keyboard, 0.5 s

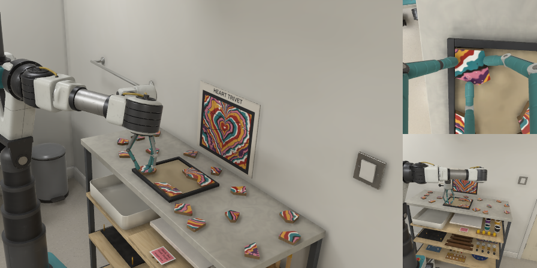R -174 761 1465, 1 100 0, 98 -1 17, 45, tips 0 -28 199, 26 16 200, -25 13 199. Base. Camera 792, 2 38 92, 100 -6 0

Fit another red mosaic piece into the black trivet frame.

> a1 f1 x15 thumb 0 -10 2 index 11 6 2 middle -11 6 2
